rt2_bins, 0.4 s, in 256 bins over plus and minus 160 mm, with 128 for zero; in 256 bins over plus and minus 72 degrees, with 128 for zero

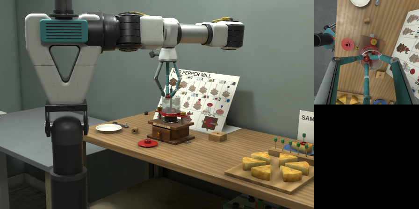R 439 -442 207, 0 0 -100, 32 -95 0, 24, tips 0 -18 199, 16 9 199, -17 10 200. Base. Camera -1366 -18 566, 96 -20 -21, -20 -98 1

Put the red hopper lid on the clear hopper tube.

0 112 148 139 128 128 145 183 128 120 128 135 132 128 121 132 128 128 128 128
